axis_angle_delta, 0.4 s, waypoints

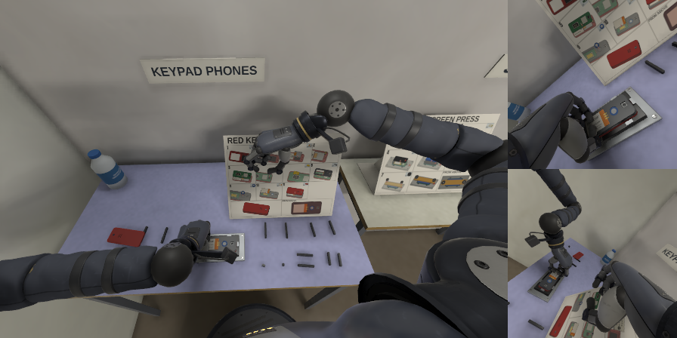R 424 -151 223, -2 26 -96, 29 93 25, 10, tips 17 30 107, 18 65 107, 7 44 74, -10 40 66, -21 39 60. L 371 36 25, 0 0 -100, -96 28 -1, 0, tips 18 -35 105, 19 -57 105, 7 -44 67, -10 -41 59, -21 -40 54. Base. Head -19 49. Camera 124 -25 608, 62 -21 -75, -32 -95 0

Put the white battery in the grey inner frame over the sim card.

right position: 0.1 0.0 0.0; thumb: 0.0 0.0 0.0; index: 0.0 0.0 0.0; middle: 0.0 0.0 0.0; ring: 0.0 0.0 -0.1; little: 0.0 0.0 0.0
left position: 0.0 0.0 1.8; rotation: 0.68 0.69 -0.26 0.2; gripper: 1.9; thumb: -0.1 1.2 0.2; index: -0.2 -1.4 0.3; middle: 0.0 0.0 0.7; ring: 0.0 0.0 0.4; little: 0.0 0.2 0.3
base: 0.0 0.0 0.0
head: 0.1 0.0
